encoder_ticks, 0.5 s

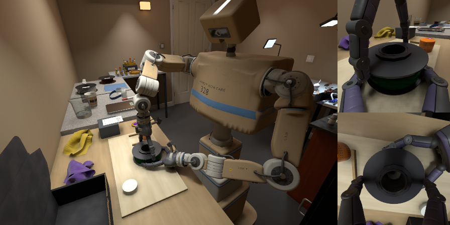R joints 105 -6 -119 67 -67 24 76, 442 -74 57, 0 0 -100, 3 100 0, 126, tips 0 -75 146, 0 74 146. L joints 31 22 -67 92 -5 -8 126, 431 -54 21, 49 -84 -24, -86 -51 0, 114, tips 0 67 147, 0 -64 147. Torso joints 499. Base. Camera 665 495 542, -47 -76 -45, -84 54 -3
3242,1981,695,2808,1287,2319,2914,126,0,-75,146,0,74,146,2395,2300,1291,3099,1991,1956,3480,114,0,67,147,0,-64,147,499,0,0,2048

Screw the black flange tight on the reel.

3198,1990,748,2774,1238,2274,3458,117,0,-29,151,0,8,146,2395,2298,1287,3086,1987,1955,3479,100,0,25,147,0,-1,138,499,0,0,2048
